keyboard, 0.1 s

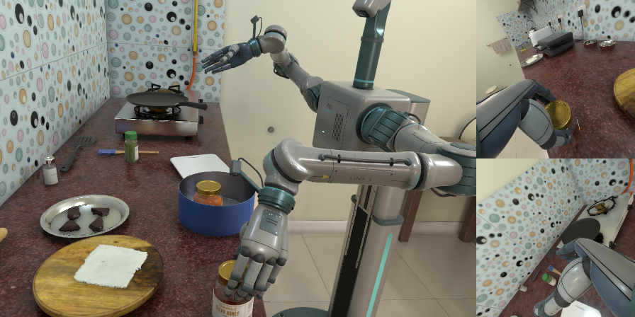R -71 156 1240, -68 36 -64, -59 24 77, 93, tips 15 -10 122, 21 103 119, 4 105 123, -13 105 119, -28 101 98. L 25 416 488, -33 94 -2, 7 5 100, 51, tips 16 -11 123, 21 -76 123, 4 -78 123, -12 -72 120, -27 -73 108. Camera 501, 3 37 93, 100 -7 0

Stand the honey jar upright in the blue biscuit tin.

L> x14 thumb 0 5 1 index 0 -3 1 middle -1 -2 0 ring 0 2 -1
